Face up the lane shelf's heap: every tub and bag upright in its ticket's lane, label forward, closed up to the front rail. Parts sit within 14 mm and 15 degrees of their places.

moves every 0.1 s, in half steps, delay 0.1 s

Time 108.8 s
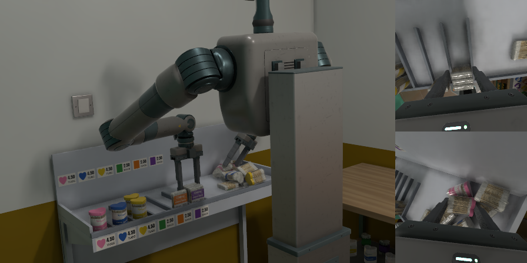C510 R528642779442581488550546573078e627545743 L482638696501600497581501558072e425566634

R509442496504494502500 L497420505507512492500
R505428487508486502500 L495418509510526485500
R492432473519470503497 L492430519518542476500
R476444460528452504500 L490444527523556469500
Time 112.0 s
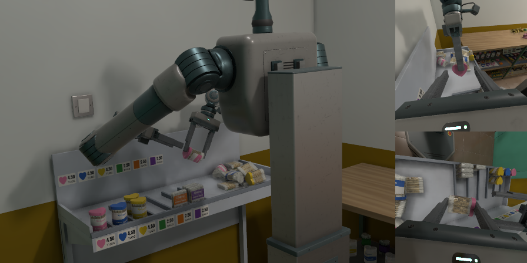C510 R488611727464588468419453464078e596535750 L472599720580547537547488413082e414572610

L539536521494496490500
L547538526496496491500
L551536523
L550530521497498496500
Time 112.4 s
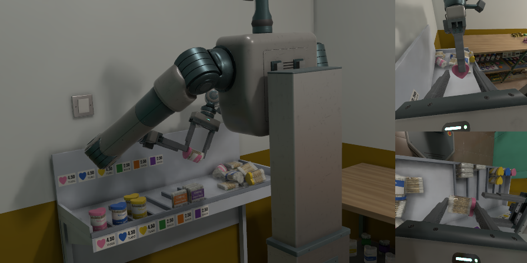C510 R488611727464588468419453464078e596535750 L479605724582544537548483414073e420577614

R502496496 L542522516
L534516512500500500500
L521510507
R501498498502500501500 L512504502502500501486
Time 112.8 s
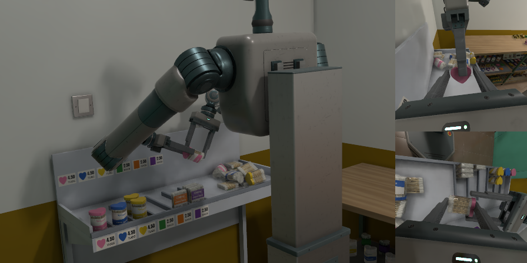C510 R488611727464588468419453464078e596535750 L484608727582543537548482414073e423579617

L504500500500500500500
hold
hold
R499498497500500500516
hold
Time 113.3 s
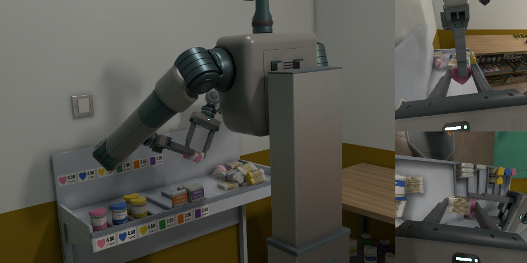C510 R488611727464588469419453463078e596535750 L485608727582543537548482414061e423579617

hold
hold
R502494496
R510478503
R518458512
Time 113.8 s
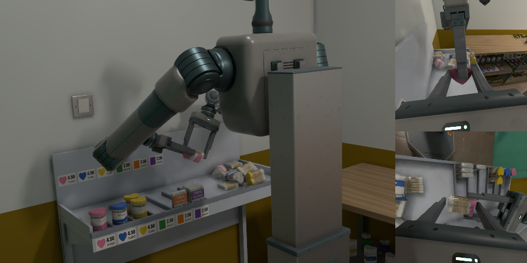C510 R488611727464588468419453464094e597535750 L485608727582544537548482414061e423579617

R530438528498508499500
R543430539496518498500 L498498495
R546450550492536493500 L486498483492496502500
R545480559488556489496 L468500467483490507500
